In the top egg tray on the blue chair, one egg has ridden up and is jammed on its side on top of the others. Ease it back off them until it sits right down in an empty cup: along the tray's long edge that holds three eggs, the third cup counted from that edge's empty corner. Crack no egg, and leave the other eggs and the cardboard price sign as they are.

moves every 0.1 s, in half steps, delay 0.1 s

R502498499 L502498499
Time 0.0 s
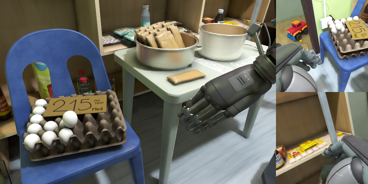C532 R713579572424557531524481595114t518487647i525624648m505625649r485625645l467623622e823567492 L544581357491590543592491538114t518513647i525376648m505376649r485375645l467377622e585513261

Lm500502500
Li498500500m500523498r500512501l500503501
Li495500500m500552482r500549492l502526508
Li494500499m502563454r502569465l507563495
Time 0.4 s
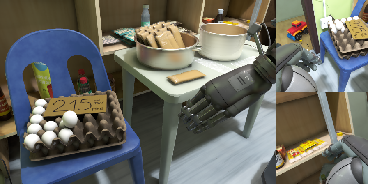C532 R713579572424557531524481595114t518487647i525624648m505625649r485625645l467623622e823566492 L544581357491590543592491538111t518513647i524376648m505392648r485384646l467380624e585514261

Lm503544450r503557437l509570461
Lm502518466r503525446l506544446
L499498498l501511459
Li499500500m500501493l500500485
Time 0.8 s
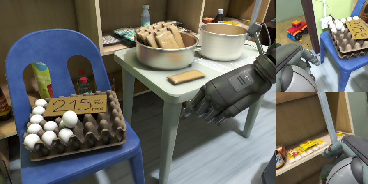C532 R713579572424557531524481595114t518487647i525624648m505625649r485625645l467623622e823566492 L544581357491590543592491538083t518513647i519376648m507448597r488452586l475455590e585514261

Lm500500494r500500498l500498495
L498494499498502501500t500497501i500510502l501499496
L490488501497506503500t500494501i500513502
L480476504493512504500t500491501i500514501
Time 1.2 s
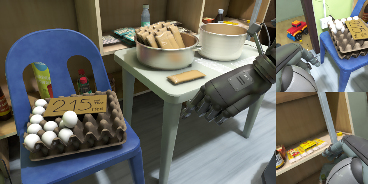C532 R713579572424557531524481595114t518487647i525624648m505625649r485625645l467623622e823566492 L543581357492590543592491537078t518511647i518382649m507448588r488452579l475454572e585513261

L467466508490516507500t500490500i500511500
L455458509486522508500t500490500i500510500
L443450512482528511500t500490500i500505500
L435446513481534512500t500490500i500505500
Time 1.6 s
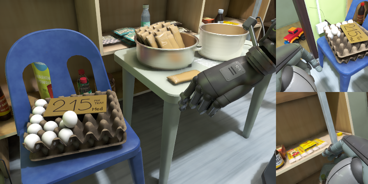C532 R713579572424557531524481595114t518487647i525624648m505625649r485625645l467623622e823566492 L538577358492592538596496529057t518498648i518397649m507448588r488452578l475454571e583506263

L430444516479538514500t500494500i499500500
L426446518477540515500t500493500i500510500m500500499r500500499l500500499
L425450516475540516500t500501500i500501500m500500501r500499500l500499500
L423456516475540516500t499498500i500501500m500500501r500500501
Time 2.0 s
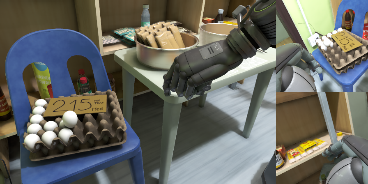C532 R713579572424557531525481595114t518487647i525624648m505625649r485625645l467623622e823566492 L527569360493596529599505509045t518489648i518404649m507448588r488452578l475454570e581497267

L425462516475538516500t500497500r500500501l500500501
L426470518478540517500
L426474518478540517500t500498500
L426480518478540517500
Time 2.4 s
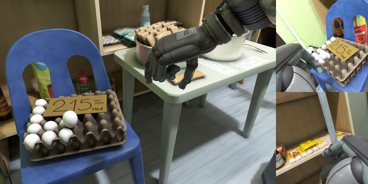C532 R713579572424557531524481595114t518487647i525624648m505625649r485625645l467623622e823566492 L515563362490598517598512487043t518487648i518402649m507448589r488452579l474454571e578506268

L426484518476540517500
L426492518475540516500
L426496518475540516500
L426502518475540516500
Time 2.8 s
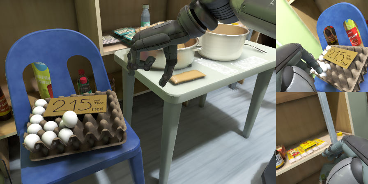C532 R713579572424557531524481595114t518487647i525624648m505625649r485625645l467623622e824566492 L504561364485599509593517467043t518486648i518402649m507448589r488452579l474454571e575520273

L426508518476540517500
L428514517476540517500
L428518517476540517500
L427524515476540517500
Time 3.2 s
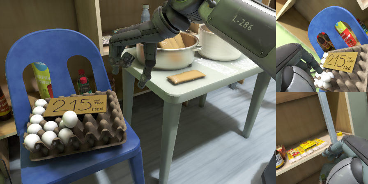C532 R713579572424557531524481595114t518487647i525624648m505625649r485625645l467623622e824566492 L491562367478597498580517443043t518486648i518402649m507448589r488452579l474454571e570532282

L427528515476540517500
L427536515476540517500
L427540515476540517500
L427546515475540516500
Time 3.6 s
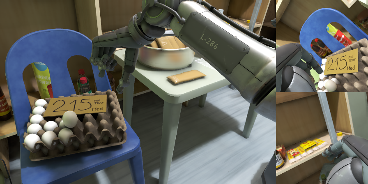C532 R713579572424557531524481595114t518487647i525624648m505625649r485625645l467623622e824566492 L479567369469595492565515425043t518486648i518402649m507448589r488452579l474454571e567541292

L427552515475540516500
L429556514475538516500
L434558515478538517500
L439556514480534516500
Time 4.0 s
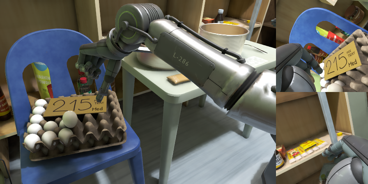C532 R713579572424557531524481595114t518487647i525624648m505625649r485625645l467623622e824566492 L468574371461591488548509413043t518486648i518402649m507448589r488452579l474454571e564547304

L449550511481530514500
L459542508484524511500
L468532505488518508500
L478522504492512507500
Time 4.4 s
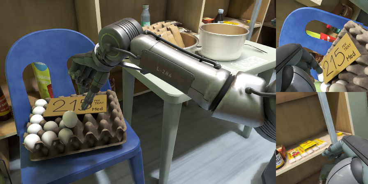C532 R713579572424557531524481595114t518487647i525624648m505625649r485625645l467623622e824566492 L458583373452586486531502405043t518486648i518402649m507448589r488452579l474454571e561550314

hold
hold
hold
hold
hold
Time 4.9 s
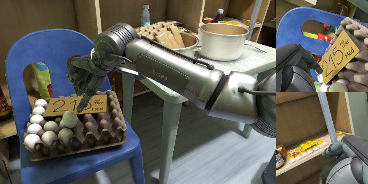C532 R713579572424557531524481595114t518487647i525624648m505625649r485625645l467623622e824566492 L456586374449585485527499404043t518486648i518402649m507448589r488452579l474454571e561551318

hold
hold
L501496498
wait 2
L496506499t500497500i500503500
L488518501t500495500i500505500
L480534502502500499500t500499500i500501500
L471546500t501491499i501509499m500500498r500500498l501500498
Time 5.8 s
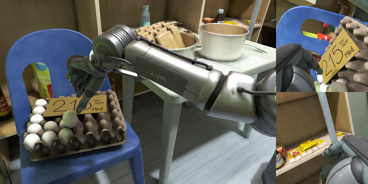C532 R713579572424557531524481595114t518487647i525624648m505625649r485625645l467623622e824566492 L454587373449585485527499404038t518483648i518406649m507448589r488452579l474454571e560551319

L466552497t500499500i500502500m500500499r500500499l501500500
L465554496t500496500i500505500
L470550496t500502500i500497500m500500501r500500501
L476542495i500498500
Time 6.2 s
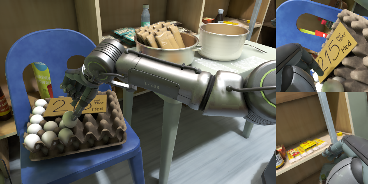C532 R713579572424557531524481595114t518487647i525624648m505625649r485625645l467623622e824566492 L449596373450585486527500404032t518480648i518410649m507448588r488452578l475454571e559550326

L482530495t500502500
L489520497
L495510497
hold
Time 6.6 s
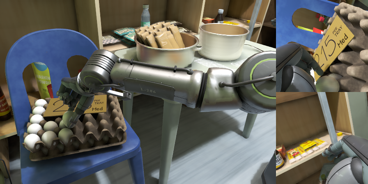C532 R713579572424557531524481595114t518487647i525624648m505625649r485625645l467623622e824566492 L446601373450585486527500404035t518481648i518408649m507448588r488452579l475454571e558549332

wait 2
Lt500498500i500502500
Lt500494500i500505500
Li500505500
Lt500495500i500505500
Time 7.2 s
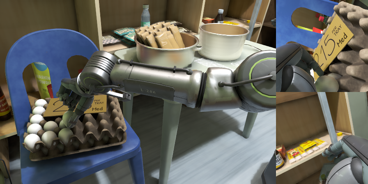C532 R713579572424557531524481595114t518487647i525624648m505625649r485625645l467623622e824566492 L446601373449585486527500404030t518478648i518411649m507448588r488452579l475454571e558549333

Lt500496500i500505500
Lt500496500i500505500
Lt500496500i500505500
Lt499500500i500501500
Lt500496499i500505499m500500499r500500499l500500499
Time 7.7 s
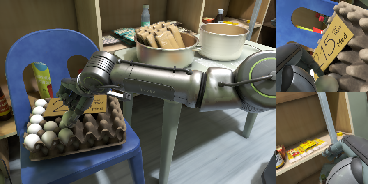C532 R713579572424557531524481595114t518487647i525624648m505625649r485625645l467623622e824566492 L446601373449585486527500404023t518473648i518416650m507448588r488452579l475454571e558549333

Lt500494498i500507498m500500496r500500496l500500497
Ll501500497
L503492497t501493499i501507499m500500496r500500496l501499497
L507486496m500500496r500500497l501499497
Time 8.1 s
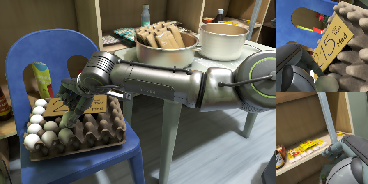C532 R713579572424557531524481595114t518487647i525624648m505625649r485625645l467623622e824566492 L446601372449585486527500404022t518473648i518417649m507448585r488452575l475453569e558549333

L516484491m500500496r500500497l500500497
L526486488t500493499m500500496r500499497l500500497
L535500485
L537510485m500499497r500499498l500499498
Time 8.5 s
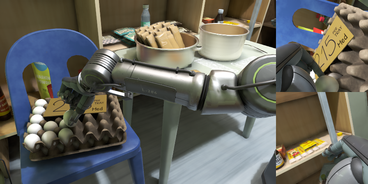C532 R713579572424557531524481595114t518487647i525624648m505625649r485625645l467623622e824566492 L447600372449585486527500404022t518473648i518417649m507448580r489452572l475453565e559550329

L533524486
L528530488r499499498l500499498
L521536492
L515536494502502499500
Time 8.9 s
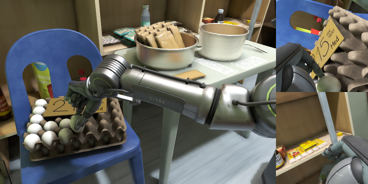C532 R713579572424557531524481595114t518487647i525624648m505625649r485625645l467623622e824566492 L452602369449585486527500404021t518472648i518418649m507447577r488451569l474452563e562555322

L508532498t500493499i500506499r500499499
L504526499
L502516499500500500500
hold
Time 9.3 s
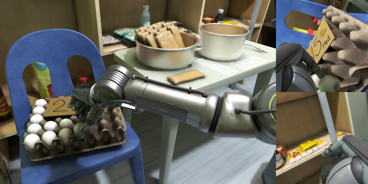C532 R713579572424557531524481595114t518487647i525624648m505625649r485625645l467623622e824566492 L454608369449585487527501404020t518471648i518418649m507447577r488450568l474451562e563558321

Li501507499r500499500
hold
hold
hold
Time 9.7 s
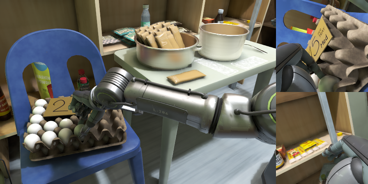C532 R713579572424557531524481595114t518487647i525624648m505625649r485625645l467623622e824566492 L454609369449585486527500404020t518471648i518418649m507447577r488450568l474451562e563558322

L502500499
L502502501
L501506502
L501508504
L501510502
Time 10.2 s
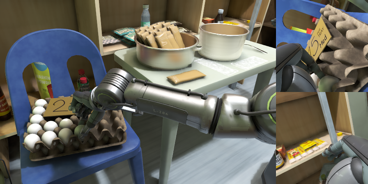C532 R713579572424557531524481595114t518487647i525624648m505625649r485625645l467623622e824566492 L454610369449585486527500404020t518471648i518418649m507447577r488449568l474451562e564559322

L501510502
L502512501
L502514501
L502498499
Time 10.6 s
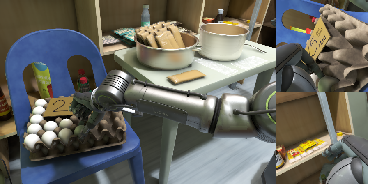C532 R713579572424557531524481595114t518487647i525624648m505625649r485625645l467623622e824566492 L454611370449585486527501404020t516471648i518418649m507447577r488449568l474451562e564559323

Lt504493499
hold
hold
hold
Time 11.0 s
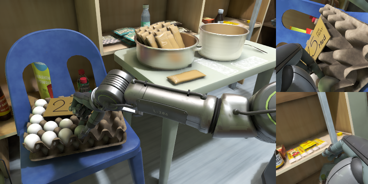C532 R713579572424557531524481595114t518487647i525624648m505625649r485625645l467623622e824566492 L454611369449585486527500404020t518471648i518419649m507447577r488449568l474451562e564559323

hold
Lt500495499i500505499
Lt500498500i500502500
Lt500501500i500499500
hold
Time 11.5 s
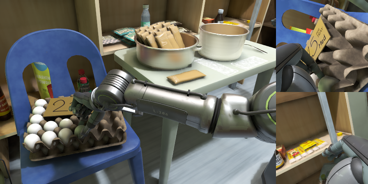C532 R713579572424557531524481595114t518487647i525624648m505625649r485625645l467623622e824566492 L454611369449585486527500404021t518472648i518418650m507447577r488449568l474451562e564559323

Li500499500
Lt500501500i500499500
Lt501503500i501497500
Lt501508500i501493500m500501503r500501502l500501502
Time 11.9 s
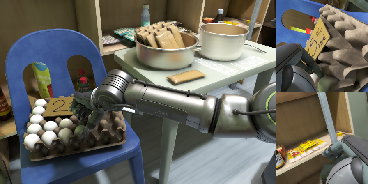C532 R713579572424557531524481595114t518487647i525624648m505625649r485625645l467623622e824566492 L454611369449585486527500404023t518473648i518416650m507447577r488449568l474451562e564559323

Lt500507500i500493500m500501507l500501504
Lt499504500m500500507r500504505
Lm500500507r500503505l501502504
Ll501502504
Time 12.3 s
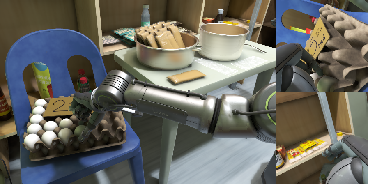C532 R713579572424557531524481595114t518487647i525624648m505625649r485625645l467623622e824566492 L454611369449585486527500404034t518480648i518409650m507448584r488453572l474453566e564559323

L502496499m500500503r500500503
L504488499r500500502l501500502
L506478500r500500502
L511462501r500499502l500499501
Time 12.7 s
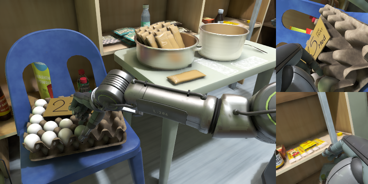C532 R713579572424557531524481595114t518487647i525624648m505625649r485625645l467623622e824566492 L454611369449585486527500404034t518480648i518409650m507448588r488453576l475454569e564559323

L515448502l500499501
L522432504
L527418507
L531414507r500500501
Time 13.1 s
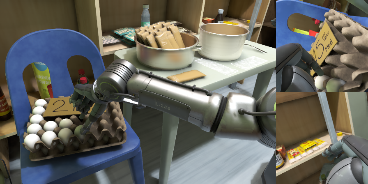C532 R713579572424557531524481595114t518487647i525624648m505625649r485625645l467623622e824566492 L456603370449585486527500404034t518480648i518409650m507448588r488452578l475453570e564558319

L531416507
L529430506
L523442506
L516464504
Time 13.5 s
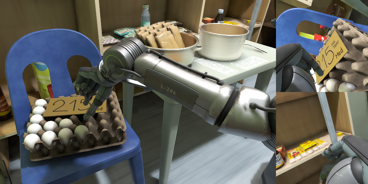C532 R713579572424557531524481595114t518487647i525624648m505625649r485625645l467623622e824566492 L461591371449585486527501404034t518480648i518409650m507448588r488453579l475453571e564555312

L509478502
hold
hold
hold
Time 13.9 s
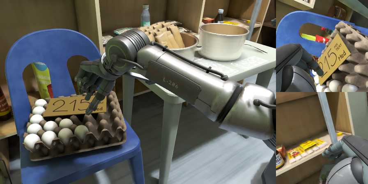C532 R713579572424557531524481595114t518487647i525624648m505625649r485625645l467623622e824566492 L462587372449585486527500404034t518480648i518409650m507448588r488453579l475453571e564553310

hold
hold
hold
hold
